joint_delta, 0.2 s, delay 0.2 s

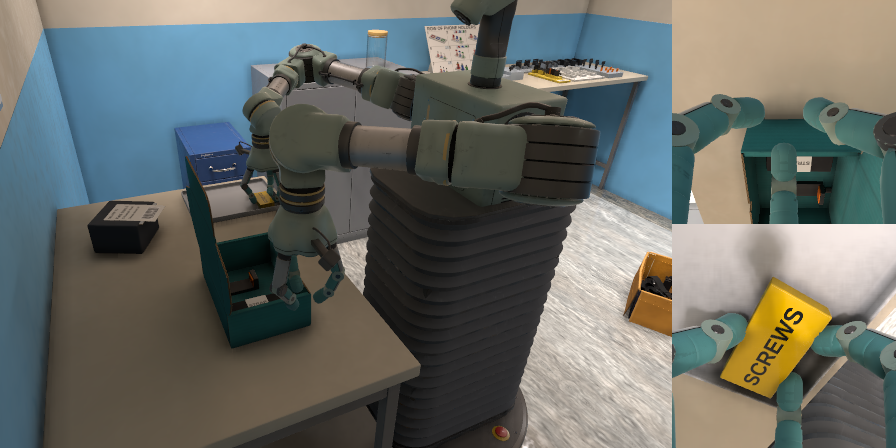R joints 106 68 -118 120 -118 91 24, 396 -359 22, 0 0 -100, -100 0 0, 41, tips 0 -34 146, 20 16 144, -20 16 144. L joints 116 40 -112 93 -102 102 47, 524 240 165, 0 0 -100, 86 50 0, 29, tips 0 23 146, 19 -12 146, -20 -11 146. Torso joints 272. Base. Camera 726 757 602, -38 -78 -50, -91 42 3

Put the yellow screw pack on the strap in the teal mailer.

R605469529496559609515485t500516495i493492496m506491496 L499500500500500499500501t500500500i500499500m500500500 B500500500
